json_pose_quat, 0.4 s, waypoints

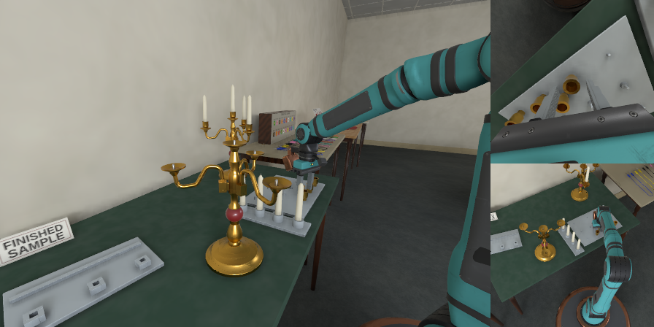R 601 -100 63, 0 0 -100, 0 100 0, 52. Base. Camera 67 605 411, 77 -58 -28, -60 -80 1
{"arm": {"position": [0.601, -0.100, 0.063], "rotation": [0.001, 0.002, -1.000, 0.001], "gripper": 0.052}, "base": [0.000, 0.000, 0.000]}

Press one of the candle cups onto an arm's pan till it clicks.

{"arm": {"position": [0.601, -0.100, 0.039]}}
